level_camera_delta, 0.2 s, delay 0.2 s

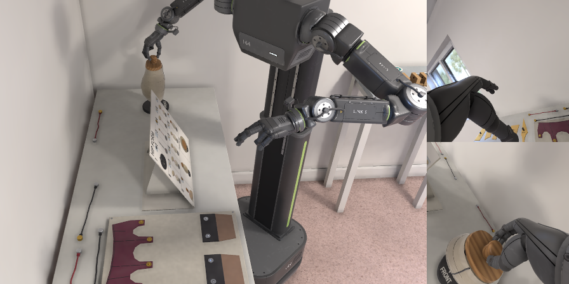R -244 850 1752, 2 100 1, -89 2 -45, 26, tips 12 20 104, 20 58 105, 5 59 105, -8 33 50, -17 33 45. L 122 660 865, -60 79 -11, 67 57 47, 81, tips 13 10 103, 20 -89 104, 5 -89 105, -8 -33 56, -18 -33 50. Base. Camera 1124, 2 60 80, 100 -4 0

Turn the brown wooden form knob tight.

R498500499499609502484t503522493i498490497m500489496r499501497l500501498 L498500500500500500500t500500500i500500500m500500500r500500499l500500500
